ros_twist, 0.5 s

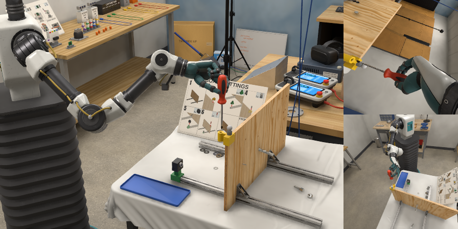R 572 -571 1226, 33 -87 -37, 94 35 3, 20, tips 15 30 124, 24 63 126, 6 66 125, -10 43 56, -22 42 51. Base. Camera -103 -1890 1853, 32 84 -44, 93 -37 -3

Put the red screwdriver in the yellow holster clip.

twist: {linear: {x: 0.000, y: 0.000, z: -0.027}, angular: {x: -0.01, y: 0.02, z: 0.01}}
gripper: {position: 0.005}
thumb: {thumb_x: 0.000, thumb_y: 0.000, thumb_z: 0.000}
index: {index_x: 0.000, index_y: 0.000, index_z: 0.000}
middle: {middle_x: 0.000, middle_y: 0.000, middle_z: 0.000}
ring: {ring_x: 0.000, ring_y: 0.000, ring_z: 0.000}
little: {little_x: 0.000, little_y: 0.000, little_z: 0.000}
cmd_vel: {linear: {x: 0.000, y: 0.000}, angular: {z: 0.000}}
